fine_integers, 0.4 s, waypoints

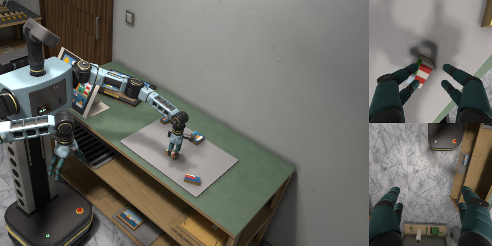R 461 -191 290, 0 0 -100, 0 100 0, 112, tips 19 -66 131, 19 66 131, -19 66 131, -19 -66 131. L 591 403 61, 0 0 -100, 37 -93 0, 45, tips 18 31 131, 19 -31 131, -19 -30 131, -19 30 131. Base. Camera 1280 -818 1301, -38 71 -59, 81 56 15
46120,-19104,29018,-4,-31402,22,11170,1858,-6585,13116,1857,6569,13122,-1857,6569,13122,-1857,-6569,13122,59074,40322,6113,30815,5929,-3,4498,1836,3058,13089,1857,-3060,13109,-1857,-3024,13087,-1857,2995,13078,0,0,0

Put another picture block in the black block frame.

46210,-19222,28965,-4,-31392,10,11170,1858,-6583,13117,1857,6567,13123,-1857,6567,13123,-1857,-6567,13123,59150,40239,6098,30824,5924,-15,4511,1836,3074,13092,1857,-3005,13114,-1857,-3012,13091,-1857,2974,13081,9089,-3766,-37
